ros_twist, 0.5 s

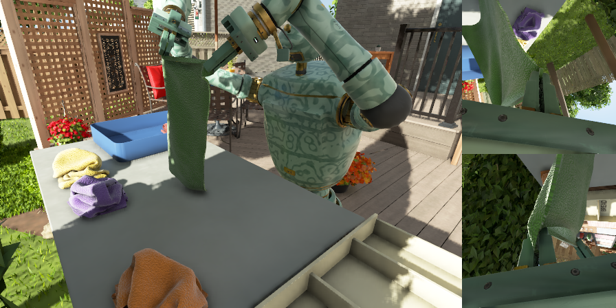R 638 -85 1206, 53 59 -60, -85 34 -41, 3. L 627 116 1180, 58 -51 -64, 82 35 46, 3. Base. Camera 975 620 1232, -58 -72 -39, -78 62 1

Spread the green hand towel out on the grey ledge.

right_twist: {linear: {x: 0.031, y: -0.014, z: -0.022}, angular: {x: -0.03, y: -0.07, z: -0.17}}
right_gripper: {position: 0.000}
left_twist: {linear: {x: 0.037, y: 0.016, z: 0.035}, angular: {x: 0.10, y: -0.11, z: 0.11}}
left_gripper: {position: 0.003}
cmd_vel: {linear: {x: 0.000, y: 0.000}, angular: {z: 0.000}}
